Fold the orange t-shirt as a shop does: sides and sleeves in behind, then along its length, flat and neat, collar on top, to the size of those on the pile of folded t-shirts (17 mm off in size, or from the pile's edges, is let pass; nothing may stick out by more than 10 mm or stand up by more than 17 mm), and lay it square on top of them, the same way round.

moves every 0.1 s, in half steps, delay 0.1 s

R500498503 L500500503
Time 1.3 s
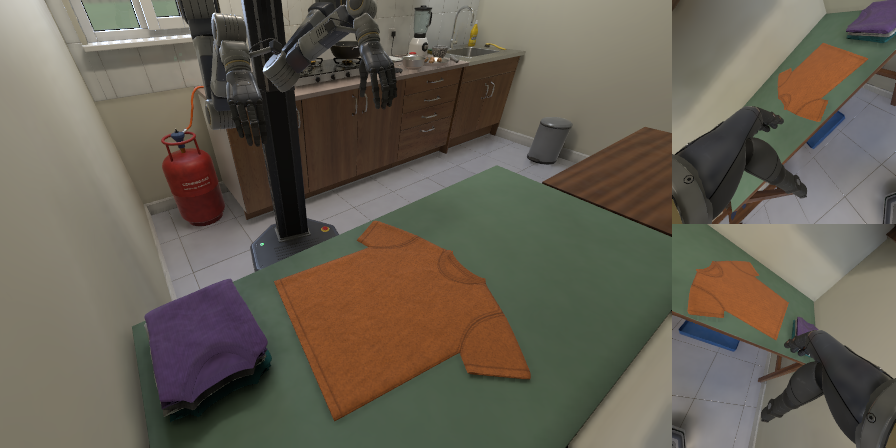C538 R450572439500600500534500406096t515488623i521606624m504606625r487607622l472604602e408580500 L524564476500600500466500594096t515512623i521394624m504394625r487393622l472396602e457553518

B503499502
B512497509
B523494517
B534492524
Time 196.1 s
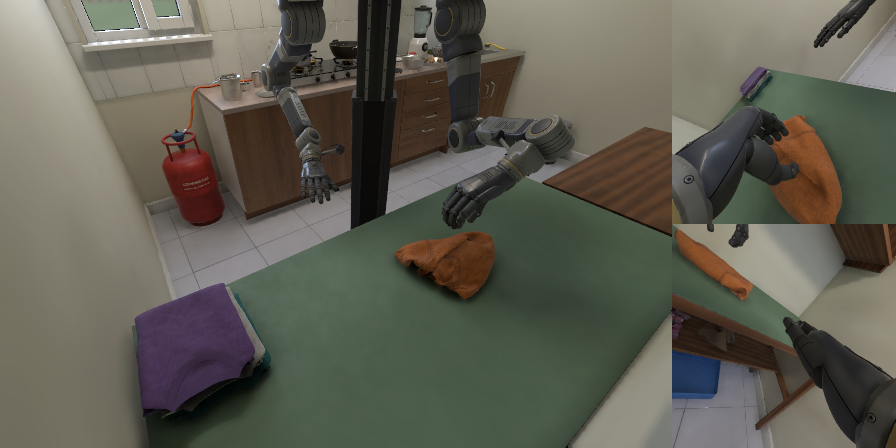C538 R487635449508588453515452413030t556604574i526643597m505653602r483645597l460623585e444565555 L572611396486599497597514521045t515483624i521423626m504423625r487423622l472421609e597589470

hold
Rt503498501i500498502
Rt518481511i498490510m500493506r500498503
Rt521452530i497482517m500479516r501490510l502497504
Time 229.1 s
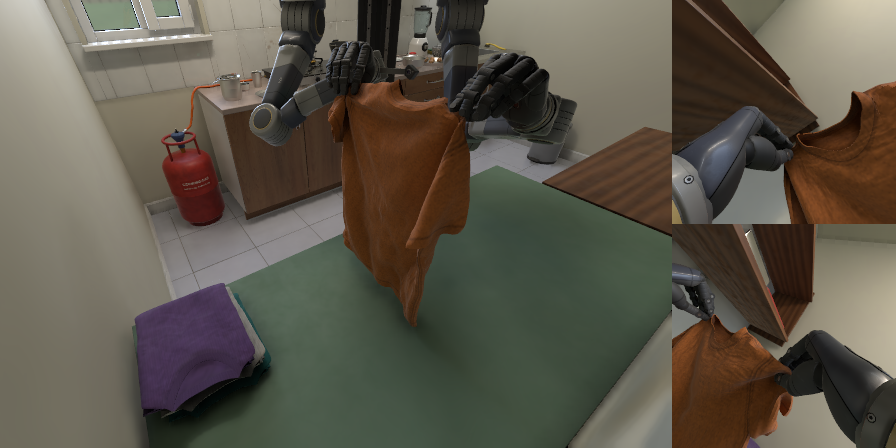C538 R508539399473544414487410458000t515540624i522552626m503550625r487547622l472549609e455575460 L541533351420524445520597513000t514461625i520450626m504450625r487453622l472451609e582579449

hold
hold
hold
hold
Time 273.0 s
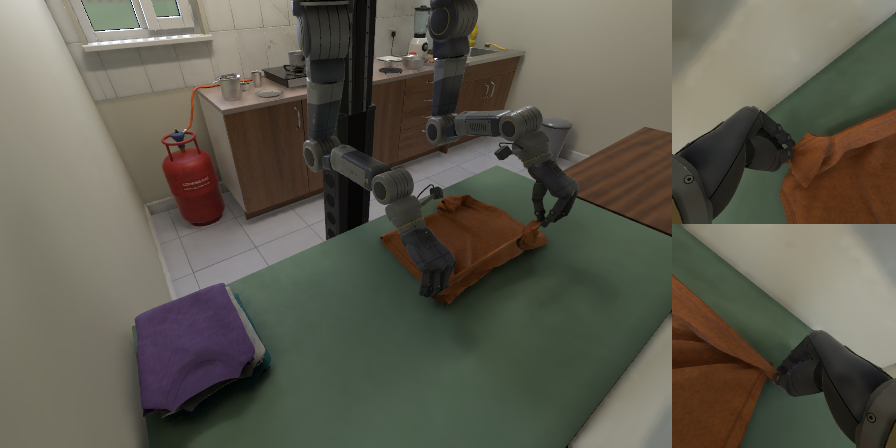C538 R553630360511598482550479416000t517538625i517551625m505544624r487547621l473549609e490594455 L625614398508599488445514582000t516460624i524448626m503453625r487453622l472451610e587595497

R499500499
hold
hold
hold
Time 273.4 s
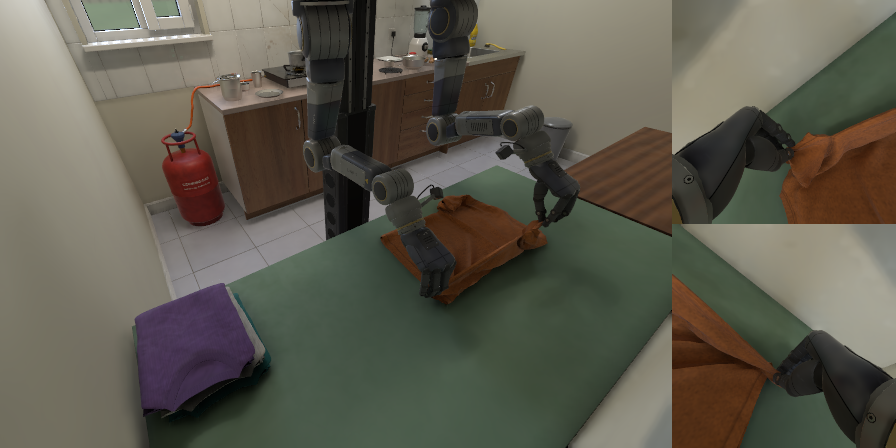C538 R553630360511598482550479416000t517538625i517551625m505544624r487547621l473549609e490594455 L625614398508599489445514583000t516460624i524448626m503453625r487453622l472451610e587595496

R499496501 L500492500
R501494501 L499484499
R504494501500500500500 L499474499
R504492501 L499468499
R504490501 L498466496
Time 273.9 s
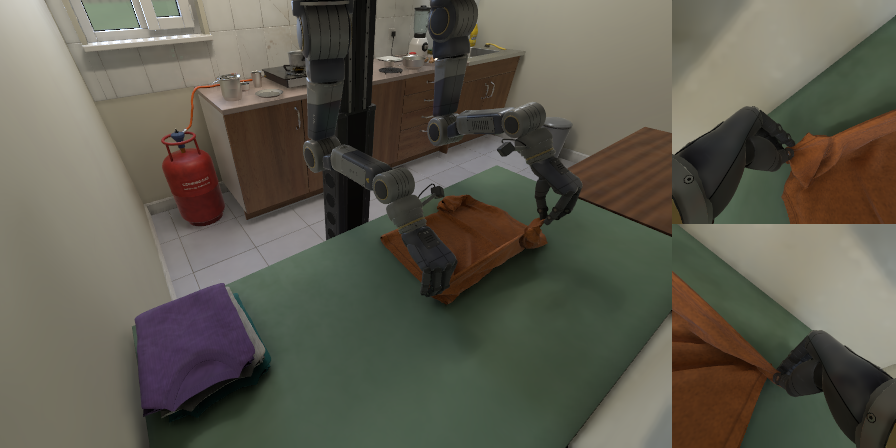C538 R553629360511598482550479416000t517538625i517551625m505544624r487547621l473549609e490594454 L625611398508599489445514583000t516460624i524448626m503453625r487453622l472451610e588594495

R504490501 L496470496
L494482500
R500496503 L495492503499498499500
R498500506499500499500 L489504509496494496500
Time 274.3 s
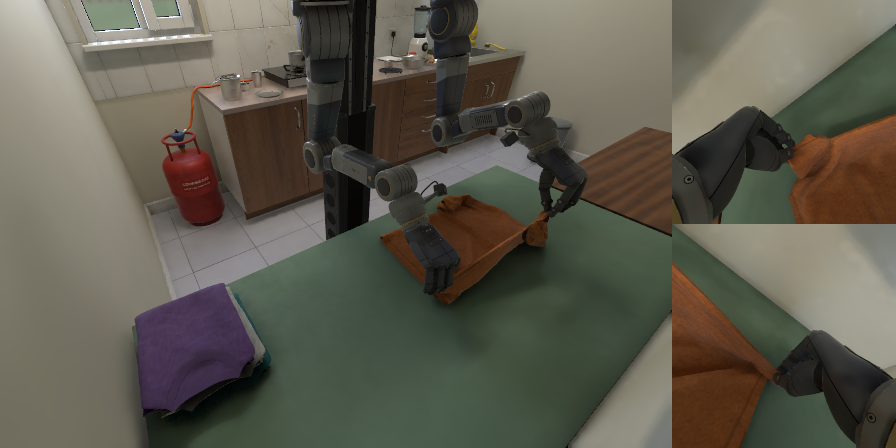C538 R554627360511598482550479416000t517538625i517551625m505544624r487547621l473549609e490595453 L625605397508599489445514582000t516460624i524448626m503453625r487453622l472451610e590594492

R496502507497500497500 L483514517494494495500
R495504506 L479522524494494495500
R495504506496500499500 L480526525494492498500
R495506506 L484528521494492498500
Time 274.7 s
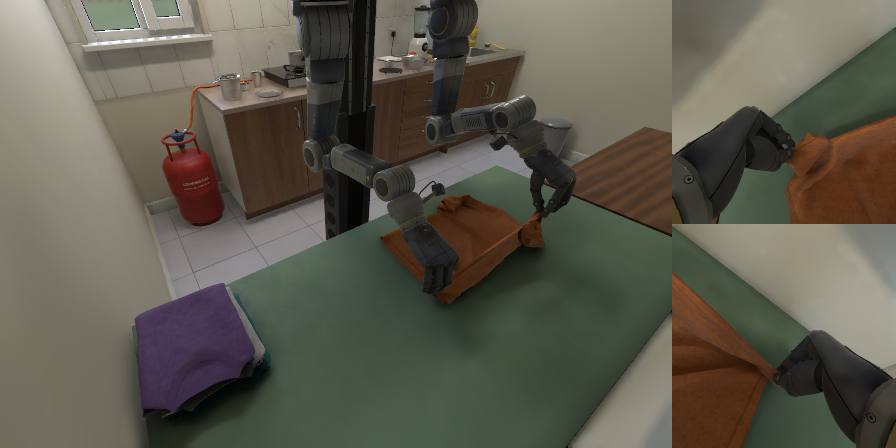C538 R554628360512597481549477416000t517538625i517551625m505544624r487547621l473549609e489594455 L622608400511598485442519579000t516460624i524448626m503453625r487453622l472451610e586595498

R496506504499500499500 L487528515496494496500
R496506504497500497500 L489530512496494496500
R496506504 L489532512496494496500
R498506506499500499500 L489532512496494496500
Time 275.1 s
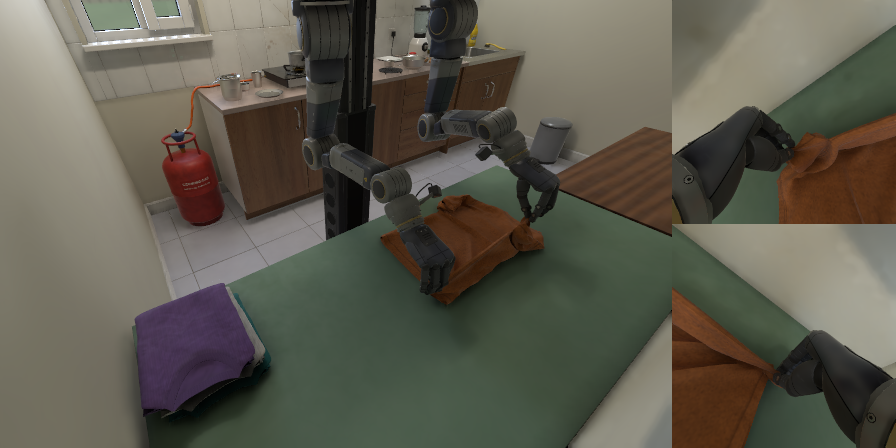C538 R553629361513597478549475417000t517538625i517551625m505544624r487547621l473549609e489594458 L619614403515597482438523575000t516460624i524448626m503453625r487453622l472451610e581595506

R498506506499500499500 L491530510494494495500
R496506504499500499500 L492528512494494495500
R496506504496500499500 L490526515496494496500
R496506504 L487522518496492496500
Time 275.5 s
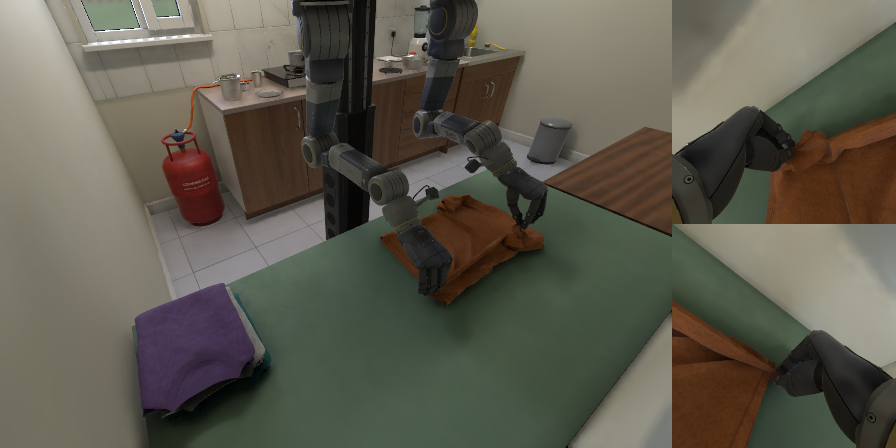C538 R553631362514596477549473417000t517538625i517551625m505544624r487547621l473549609e488593459 L617621405519596479436528571000t516460624i524448626m503453625r487453622l472451610e578595511

R496504504 L484520521496490496500
R496502504 L484522524497490495500
R496504504499500499500 L486520525497492495500
R496504504 L483516525496492496500
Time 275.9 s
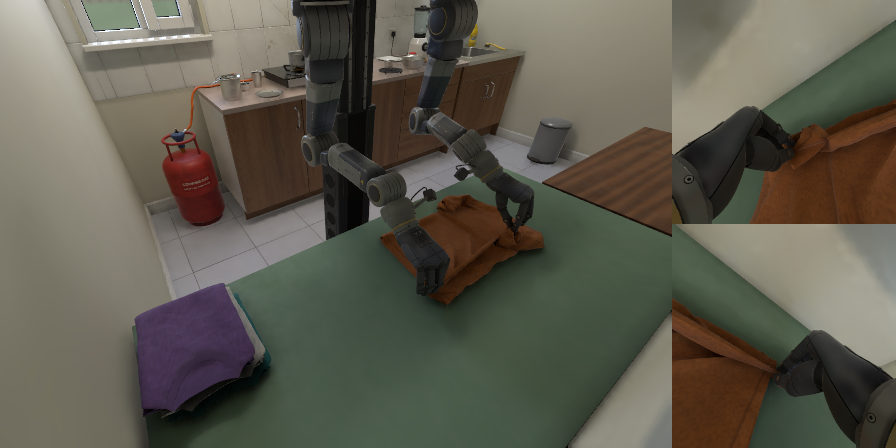C538 R552632363514596476549472417000t517538625i517551625m505544624r487547621l473549609e488593461 L614626409524595478432533566000t516460624i524448626m503453625r487453622l472451610e575594517

R496504504499500499500 L482514527496492496500
R496502504 L483512528498492496500
R496502504499500499500 L485510526497492497500
R497502503 L486510525497492497500
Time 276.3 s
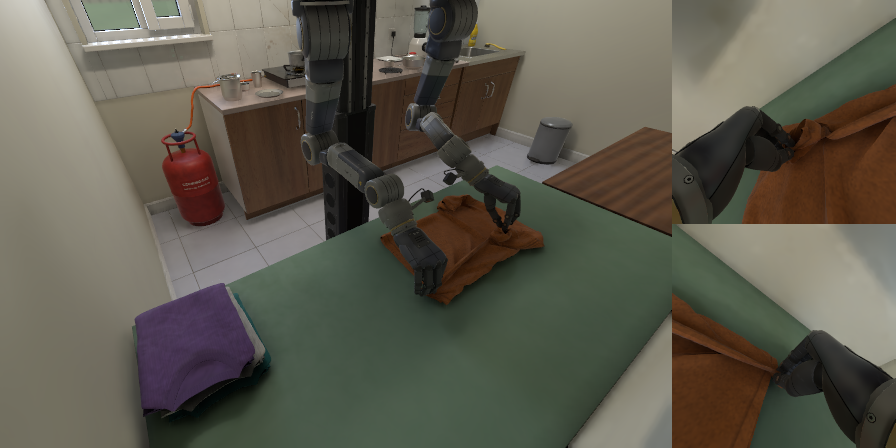C538 R551633363515596475549471418000t517538625i517551625m505544624r487547621l473549609e487593462 L611630415528593477429536561000t516460624i524448626m503453625r487453622l472451610e573593522

R497502503499500499500 L487508521500492497500
R497502503 L491504516
L495502512499498499500
hold
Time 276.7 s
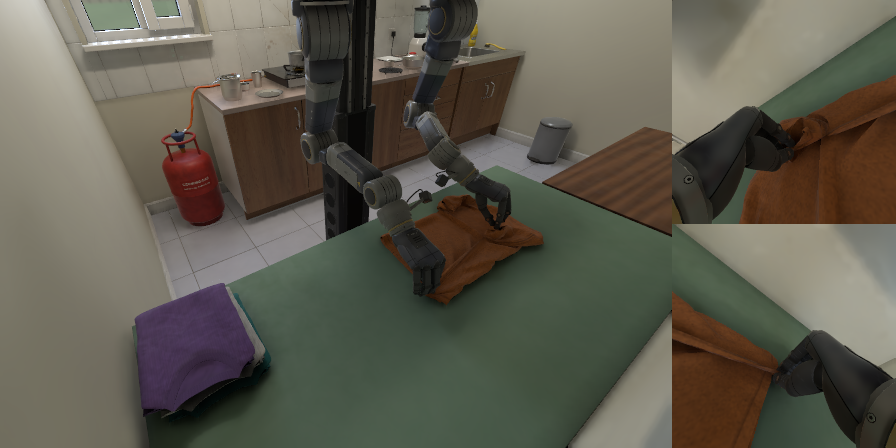C538 R551634364516595474548469418000t517538625i517551625m505544624r487547621l473549609e487592463 L609631419531592477427538557000t516460624i524448626m503453625r487453622l472451610e572592525

L497500503
hold
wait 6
L501498501
R499498501 L503498497501502501500
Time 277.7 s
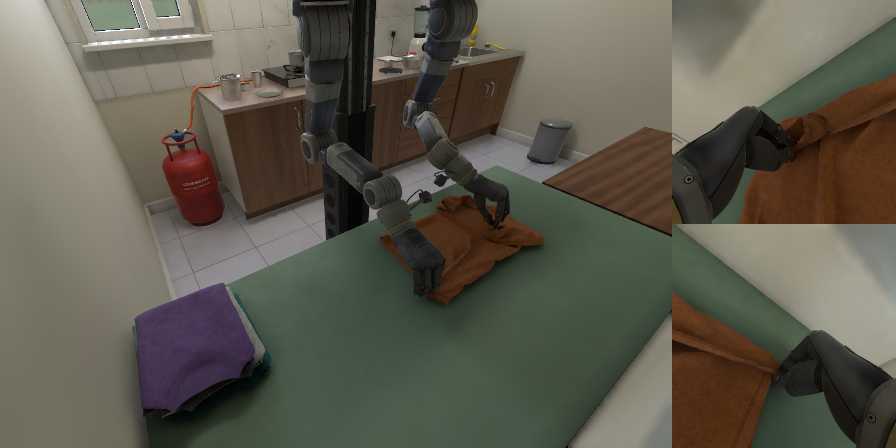C538 R551634364516595474548469418000t517538625i517551625m505544624r487547621l473549609e487592463 L608631419531592476427539556000t516460624i524448626m503453625r487453622l472451610e572592526

L505496494
R499498501 L508494491501504501500
L511492488501506501500
R499498501 L512492484500506503500
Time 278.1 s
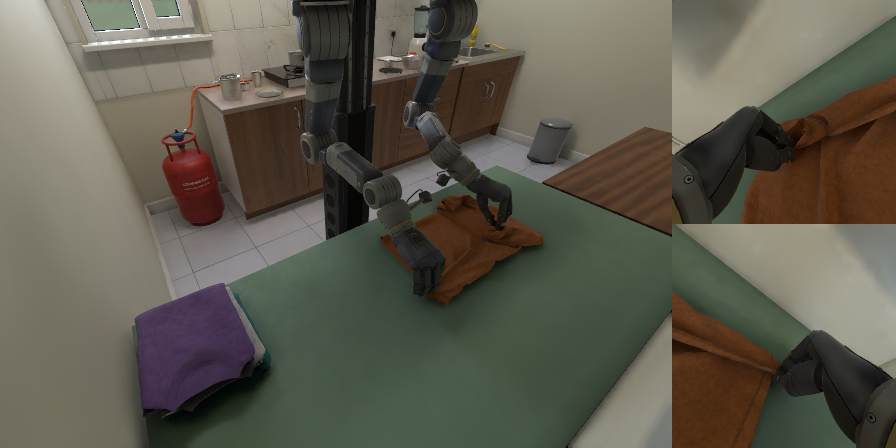C538 R551633364516595474548469418000t517538625i517551625m505544624r487547621l473549609e487592463 L609631418530593477428538558000t516460624i524448626m503453625r487453622l472451610e572592525

L512496484502506504500
L512498484503506503500
L512498484501506501500
L512498484500506500500
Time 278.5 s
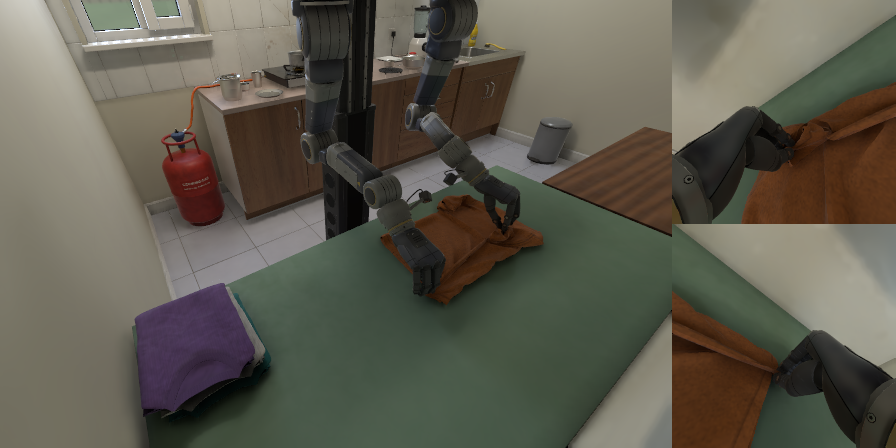C538 R551633364516595474548469418000t517538625i517551625m505544624r487547621l473549609e487592463 L612630414526594477430535562000t516460624i524448626m503453625r487453622l472451610e573593521

R497498503 L509498487500506500500
L508498488
L505498491501502501500
L502498494501502501500
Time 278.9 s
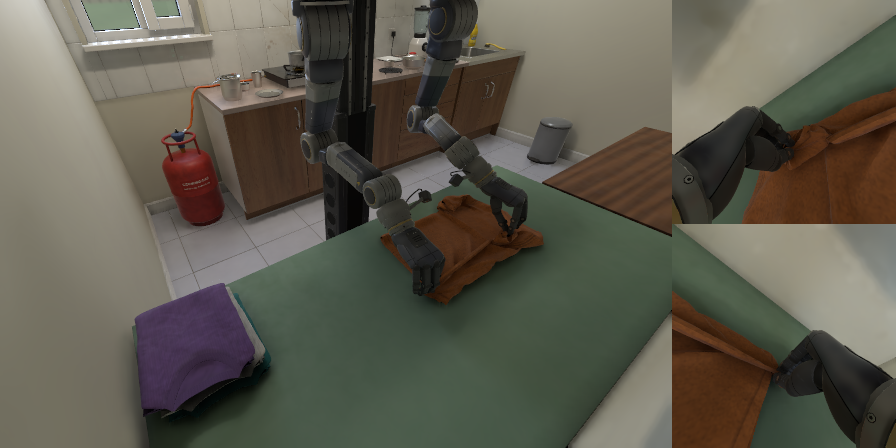C538 R551633364516595474548469418000t517538625i517551625m505544624r487547621l473549609e487592464 L614630410525594476432535565000t516460624i524448626m503453625r487453622l472451610e574594518

L501500499500502500500
hold
hold
hold
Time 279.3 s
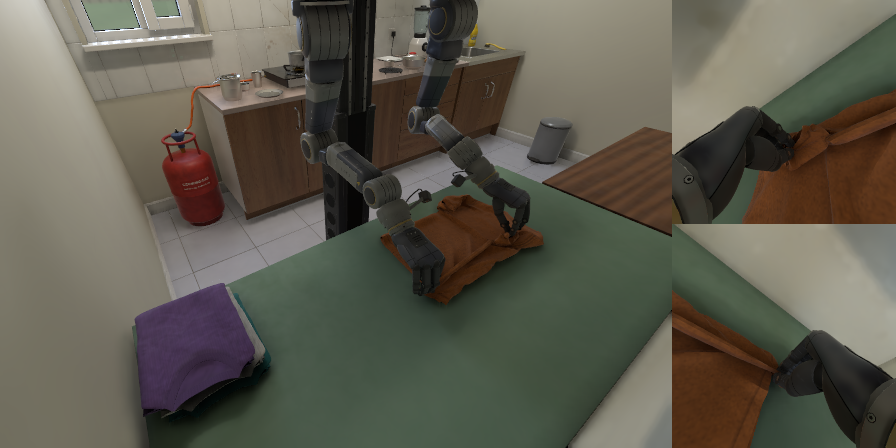C538 R551633364516595474548469418000t517538625i517551625m505544624r487547621l473549609e487592464 L615630409524594477433534566000t516460624i524448626m503453625r487453622l472451610e575594517

L497498503
L496498507499498499500
R497500503 L492500512499496499500
L489498512499494499500
R496498504 L487498515500494500500
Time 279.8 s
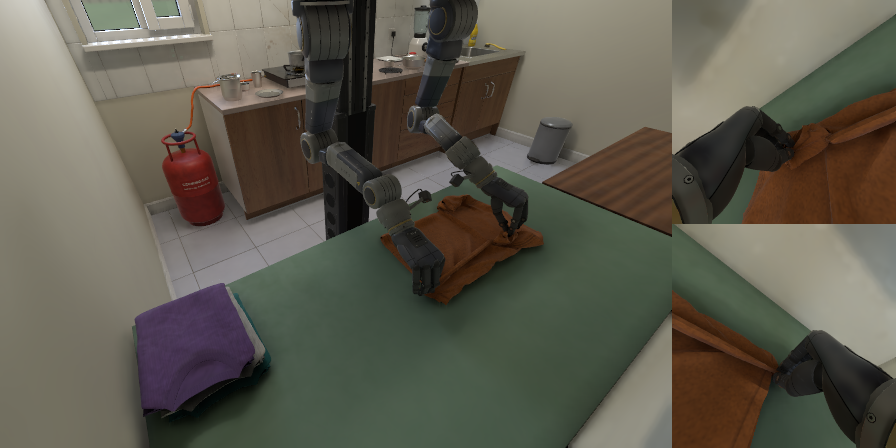C538 R551633364516595474548469418000t517538625i517551625m505544624r487547621l473549609e487592464 L614630411525594476432534565000t516460624i524448626m503453625r487453622l472451610e574594519

R496498504 L483500517500494500500
L483500517499492499500
R499498504 L485500516499492499500
R498500506 L485500516499494499500
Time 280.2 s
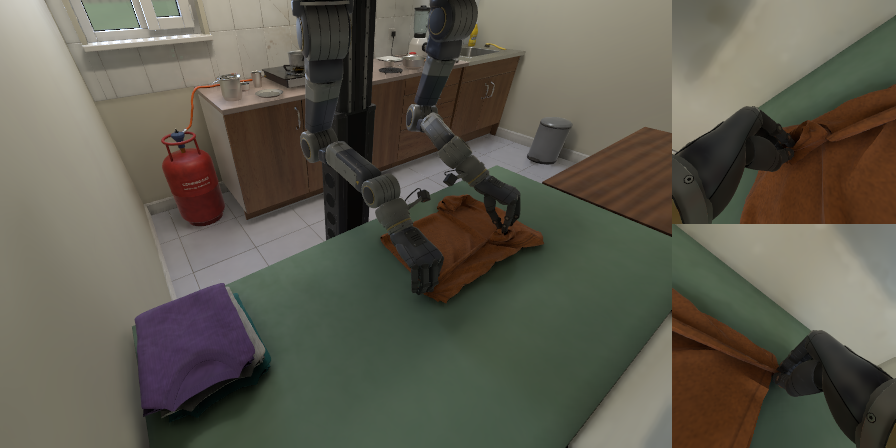C538 R550633365516595474548469418000t517538625i517551625m505544624r487547621l473549609e487592465 L611630414527594477429535561000t516460624i524448626m503453625r487453622l472451610e574593521

L483502517497496497500
R496500504 L481504515498496496500
R498502506 L482508514500496497500
R499502504 L485508514499496499500
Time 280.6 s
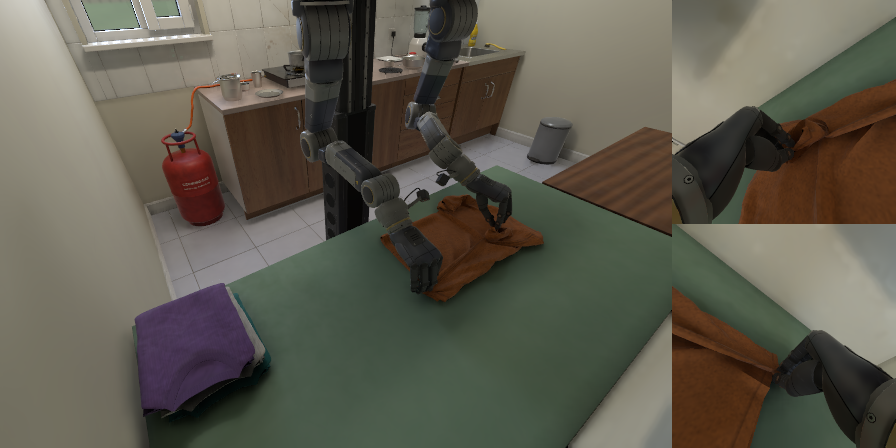C538 R550633366516595474548469418000t517538625i517551625m505544624r487547621l473549609e487592466 L608631417530593477427537557000t516460624i524448626m503453625r487453622l472451610e573592524

R499502504 L487506512499496499500
R499502504 L491504508
R499502504 L493504505499498499500
hold
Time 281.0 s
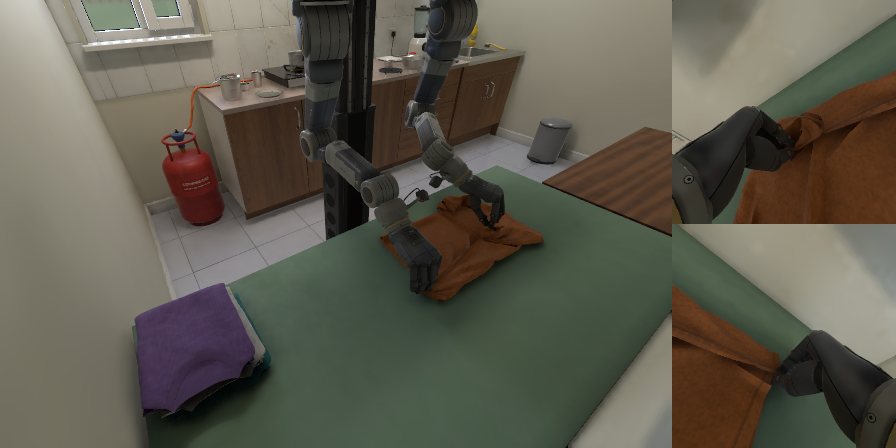C538 R550634366516595474548469418000t517538625i517551625m505544624r487547621l473549609e486592466 L605632419531592477426538555000t516459624i524448626m503453625r487453622l472451610e573592525

hold
hold
hold
Rt500521491i503485494m500498498r500501500l499501500 Lt501480492i496512495m501504497r500499500l500498500
Rt499511495i503494497m499506500r500507501l499506501 Lt500491496i497504498m501497499r500494500l499494500
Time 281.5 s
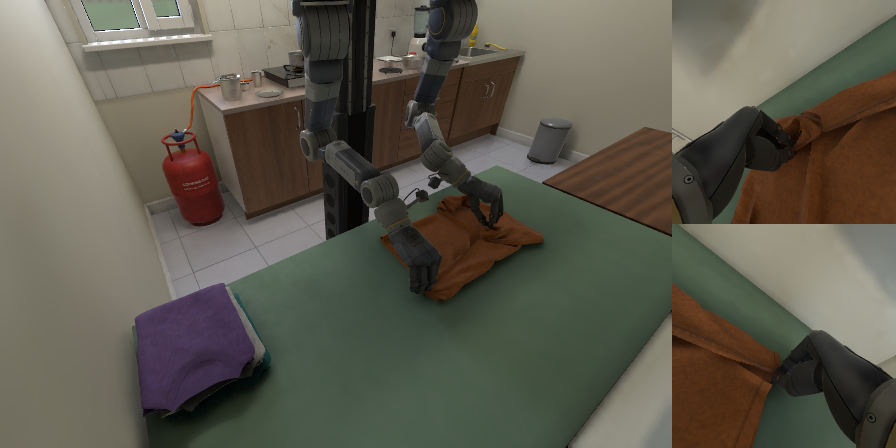C538 R550634366516595474548469418000t518538625i517551626m505544624r487547621l473549609e486592466 L605633419531592477426539555000t516459624i524448626m503453625r487453622l472451610e573592525

Rt497499499i501507500m499513501r500507499l500508500 Lt499503499i498495499m500489500r500492500l500491500
Rt496494500i499511501m500513501r500511500l500510500 Lt499508500i499490500m501488500r500489500l500488500
Rt497493501i499507499m500511501r500509500l500506500 Lt500509501i499493499m501490500r500491500l501493500
Rl500506500 Lt500506501m500495500l501495500
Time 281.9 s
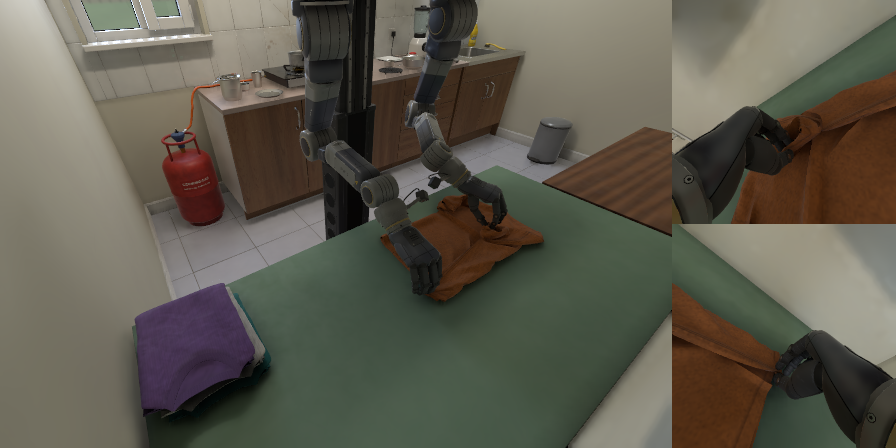C538 R550634366516595474548469418007t516536624i522560626m504557625r487557621l472558609e486592466 L605633419531592477426539555007t515464624i522441626m504442625r487443622l472440609e573592525

Ri499500499m500502500 Lt500502501m500499500
Li500501500
Rt500495500i500504500m500505500r500505500l500506500 Lt500504500i500496500m500496500r500495500l500494500
Lm500495500l500495500
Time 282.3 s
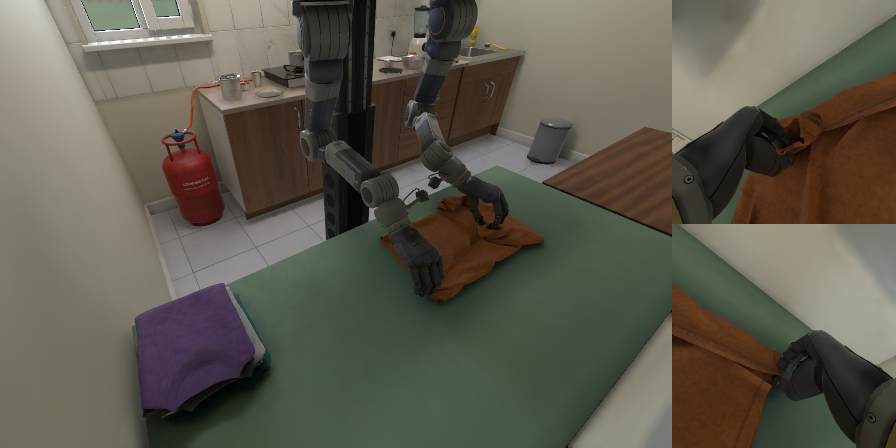C538 R550634366516595474548469418013t514533624i521561625m504560625r487561622l472563609e486592466 L605633419531592477426539555013t515468625i521439625m504439625r487439622l473437610e573592525

hold
hold
Rt501495500i500506500m500505500r500506500l500505500 Lt500506500i500494500m500495500r500495500l500495500
Lm500495500
Rt500495500r500504500
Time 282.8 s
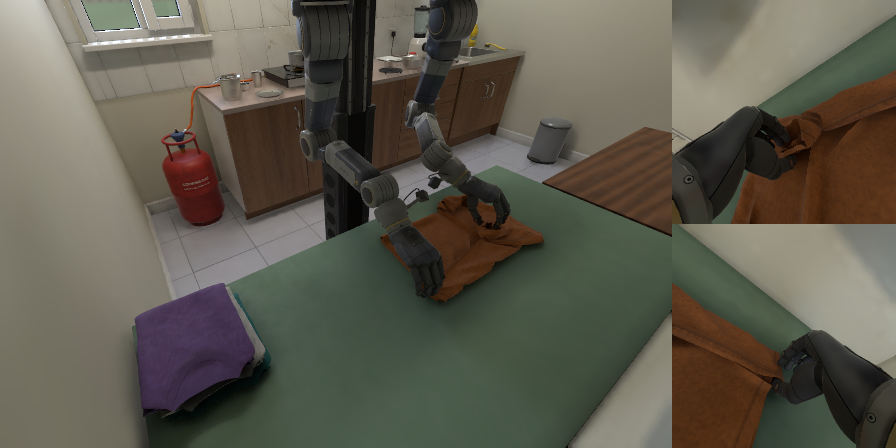C538 R550634366516595474548469418023t515528624i521566625m504567625r487567622l472569609e486592466 L605633419531592477426539555024t515473624i521434625m504433625r487433622l473431610e573592525

Rt500496500
Rt500494500i500502500m500503500r500502500l500503500 Lt500502500i500498500m500498500r500498500l500497500
Rt500493500 Lt500502500m500498500
hold
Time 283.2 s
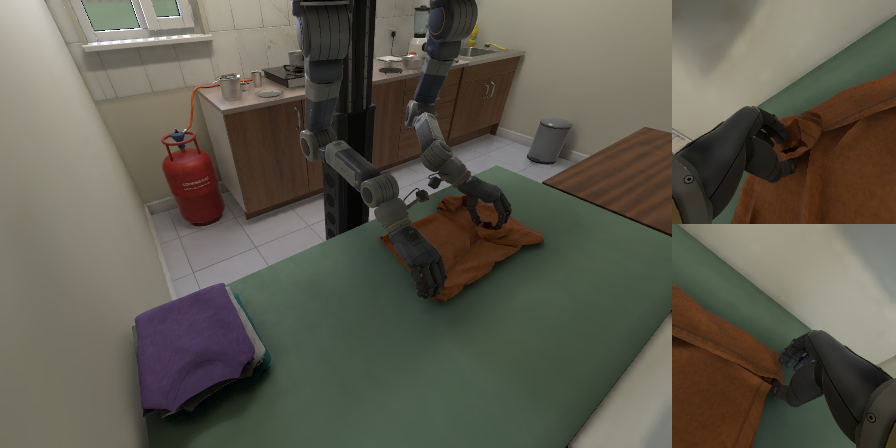C538 R550634366516595474548469418033t515524624i521571625m504571625r487572622l472574609e486592466 L605633419531592477426539555033t515477624i521429625m504429625r487428622l473426610e573592525

Rt500494501
hold
hold
Rt500495501
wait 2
R499494504t500494501i500501500 L499490501501500501500t500501500m500499500r500499500
R497484503501500501500t500493501i500502500m500501500r500501500l500501500 L497480503t500502500i500499500r500498500l500499500
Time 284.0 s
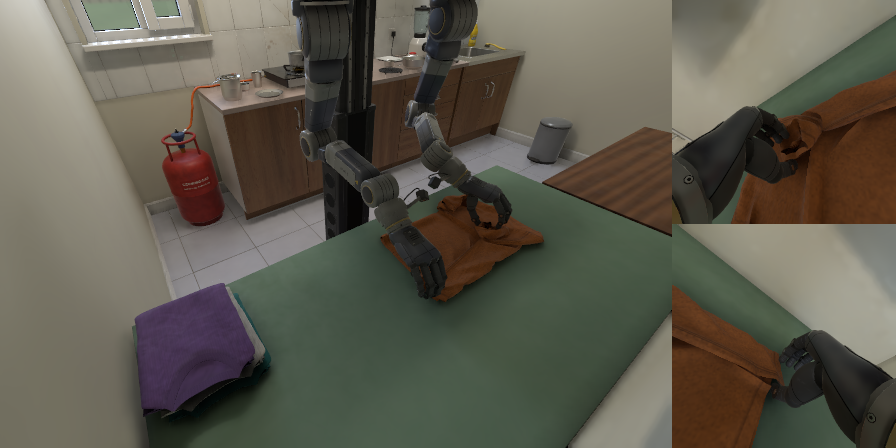C538 R550634366516595474548469418036t515521624i521572625m504573625r487573622l472575609e486592466 L605632419531592477426539555035t515478624i521428625m504428625r487428622l473425610e573592525

R497470503503500503500 L498470506502500504500m500499500
R496460502503500503500t500501500i500502500m500502500r500502500l500502500 L496462507503500505500t500502500i500498500m500498500r500498500l500498500
R495456503506500502500t500503499 L496456507506504505500
R492454506507500504500t500502499m500502500r500502500 L496454510507508507500t500502500i500498500m500498500r500498500l500498500
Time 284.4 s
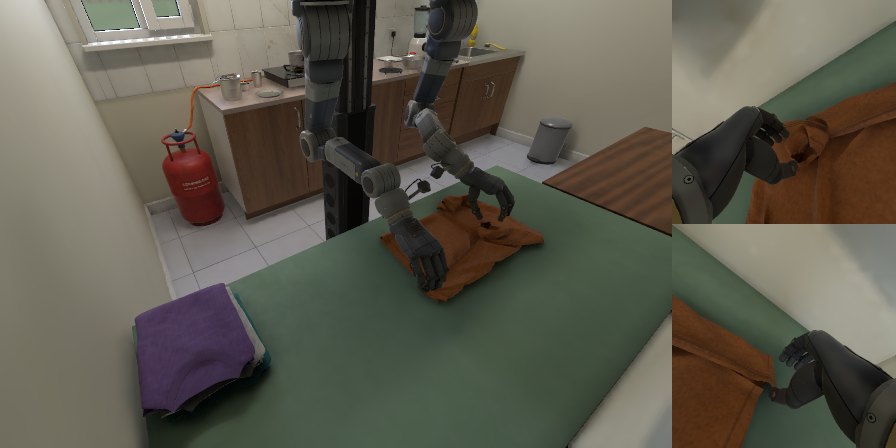C538 R549627367514596477549473417043t515516625i521574625m504574625r487574622l472577609e486592466 L604625420528594479425535556039t514480624i521426625m504426625r487425622l472424610e573592525

R485456511507498507500m500501500 L500456516509512508500
R480460517507496507500t500499500i500501500m500501500r500502500l501502500 L503460518508514509500i500498500m500499500l500498500
R474462523507498504500 L507462522508516509500m500499500
R471464527507498504500t500499500i500502500m500501500l500502500 L510462528509516508500t501502500m500499500r501499500
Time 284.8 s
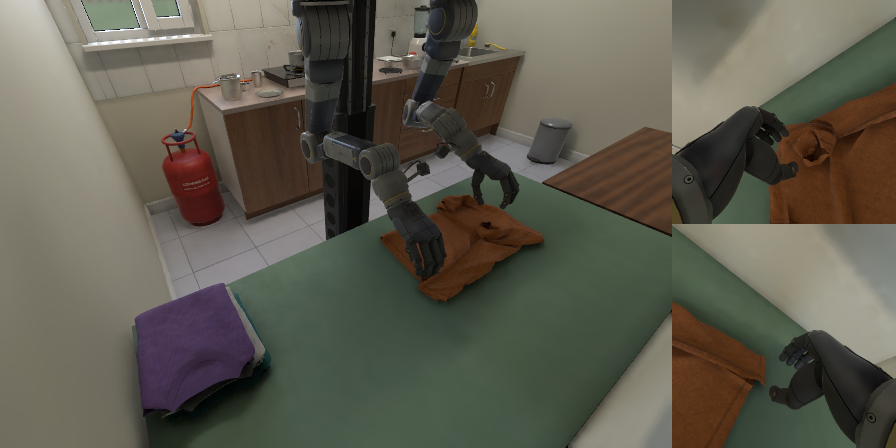C538 R545618370511598482551479417043t515518624i521575625m504576625r487576622l472578609e487592464 L604616424520596483429527565042t514482624i521424625m504424625r487424622l472422610e572591527

R465468533509498505500 L512466532509516508500m500499500
R461472538509498505500t500499500m500502500r500501500l500501500 L515470534509516508500i500499500m500499500r500498500l500499500
R454474543507498504500t500499500i500501500 L521474537509516508500t500501500m500499500
R452478546507496504500t500499500r500502500l500501500 L522478538509516508500t500501500i500499500m500499500l500498500
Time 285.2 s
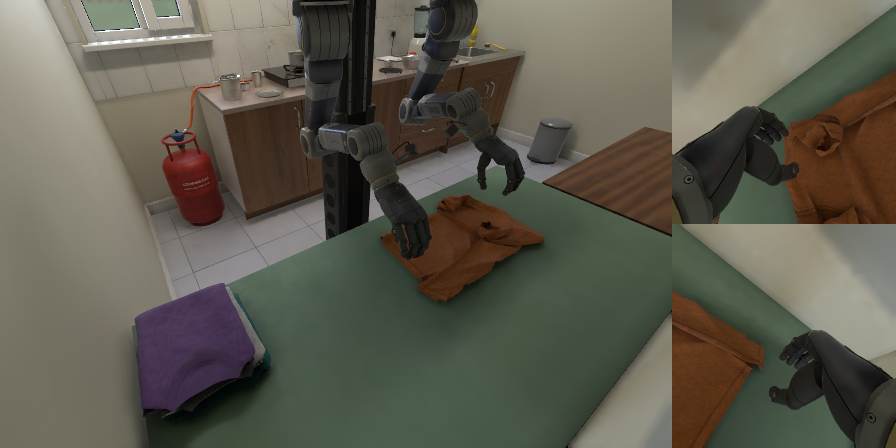C538 R538612377508599488553486416045t515517624i521577625m504577625r487577622l472580609e486591468 L607609430512598487436517575045t515483624i521423625m504423625r488422622l472421610e569590529

R456484544506496505500t500499500 L519482538507514507500i500499500m500499500
R460490539506498505500t500499500i500501500e501482538 L518488534506512505500t500501500m500499500
R468494530 L513494525506510505500
R480496520504500501500 L510496516503506503500
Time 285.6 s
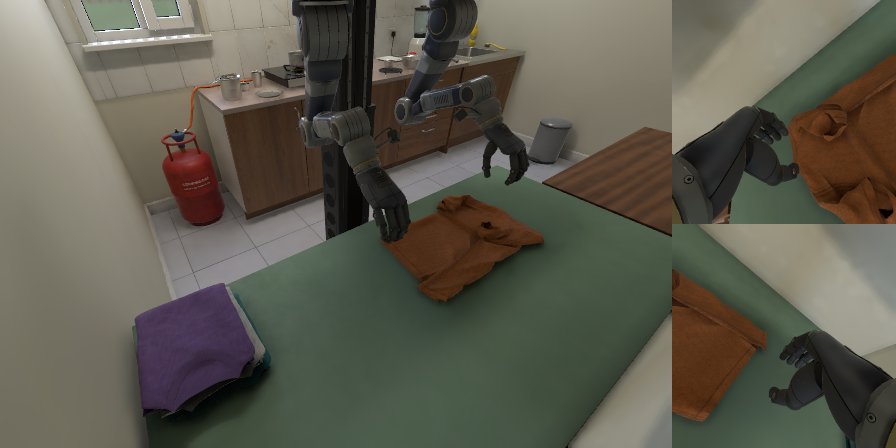C538 R528608387505600493555492417047t515516624i521578625m504578625r487579622l472580609e485587478 L611606438506599492443510582047t515484624i521422625m504422625r487422622l472419610e566589529

R489498509 L505496510501502501500
hold
L500500500
hold
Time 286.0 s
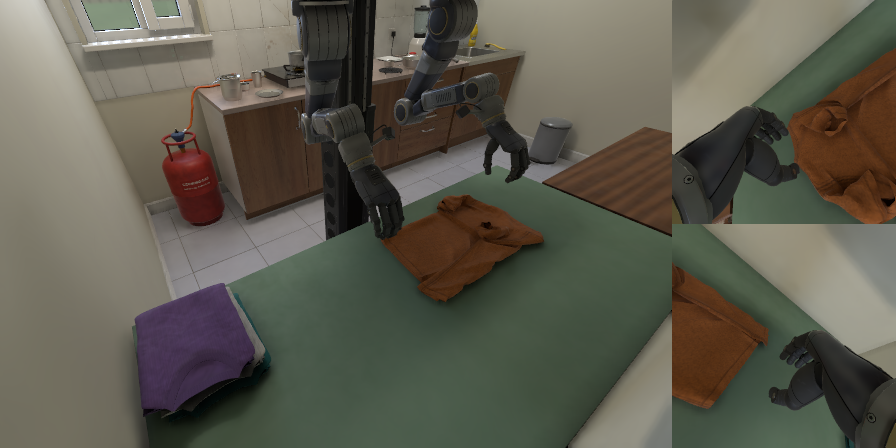C538 R526608388505600494555493417047t515516624i521578625m504578625r487579622l472580609e485585481 L612606440505600493445508583047t515485624i521422625m504422625r487422622l472419610e565590529

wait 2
L498500493
L496500486l500501500
L494502476501498501500
L494504468t500499500
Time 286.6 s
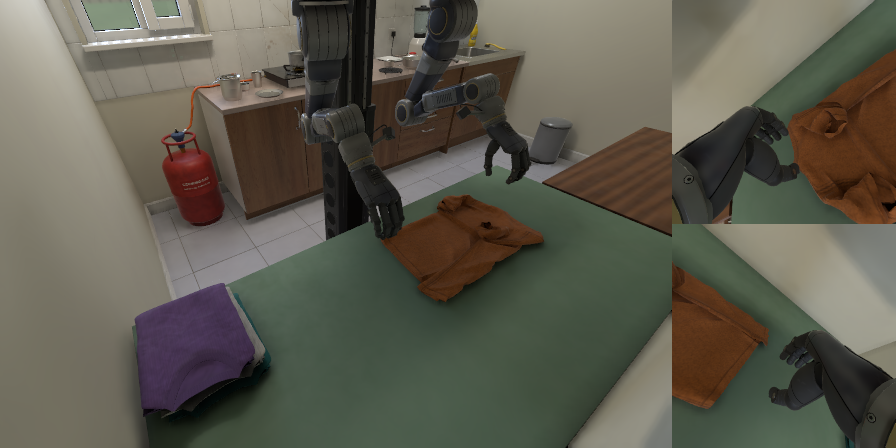C538 R526608388505600494555493417047t515516624i521578625m504578625r487579622l472580609e485585480 L612606438505600493445509583047t515485624i521422625m504422625r487422622l472419610e567590528

L493506459501498501500i500501500m500501500
L490508457503496503500i500500501r500501500l500501500
L492512455t500495499i500502500m500502499
L492516458501498501500t500499500i499500500m500501500
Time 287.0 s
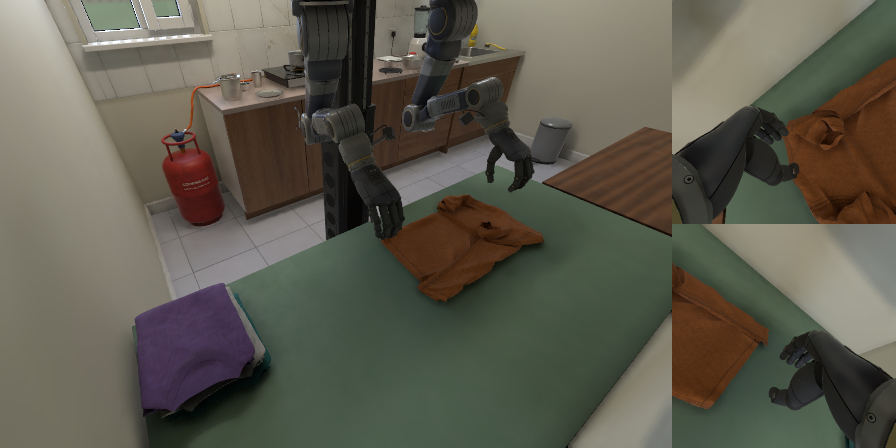C538 R526608388505600494555493417047t515516624i521578625m504578625r487579622l472580609e485585480 L610607430503600495443506582046t515484624i521423625m504422625r487422622l472420610e572593520

L492518461501496501500t500496500i500503500m500502500r500501500
L495518463503496503500t500501500i500501500m500499500l500501500
L495520466503498503500m500501500
L495522469501496501500t499500500i500501500r500501500l500501500
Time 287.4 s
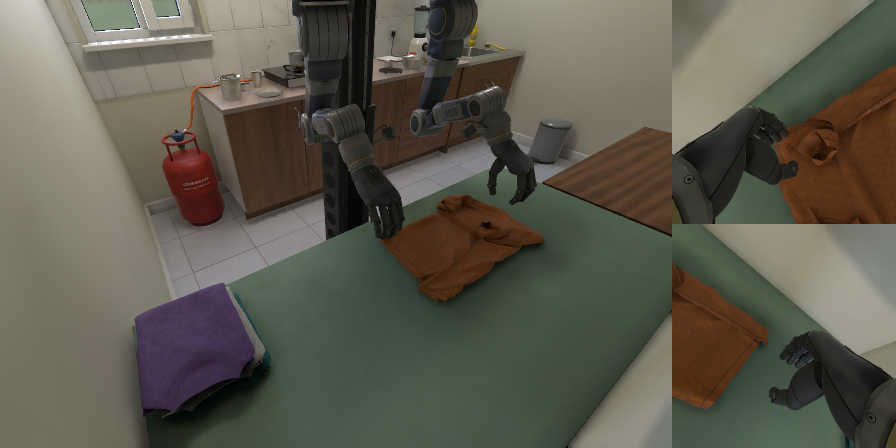C538 R526608388505600494555493417047t515516624i521578625m504578625r487579622l472580609e485585480 L609611420502600497441503580041t515481624i521425625m504424625r487423622l472421610e577595512

L495524472501496501500t500500501
L495524472501498501500r500501500l500501500
L497530473501498501500m500501500
L498536475t500498500m500500501r500501500
